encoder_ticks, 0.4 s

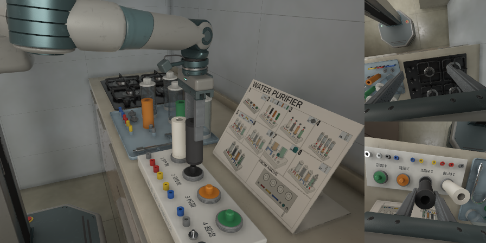R joints 89 75 -98 99 -92 81 -154, 534 -538 188, 0 0 -100, 3 100 0, 47. L joints 124 77 -90 127 -63 111 -125, 381 414 452, 0 0 -100, 0 100 0, 128. Torso joints 789. Base. Camera 239 -1180 532, 34 85 -40, 93 -38 -1
3066,2900,932,3176,1004,2972,298,47,3459,2924,1024,3489,1333,3313,625,128,789,0,0,2048

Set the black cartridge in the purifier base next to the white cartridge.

3052,2904,928,3181,997,2954,301,42,3459,2924,1024,3490,1333,3313,625,128,789,0,0,2048
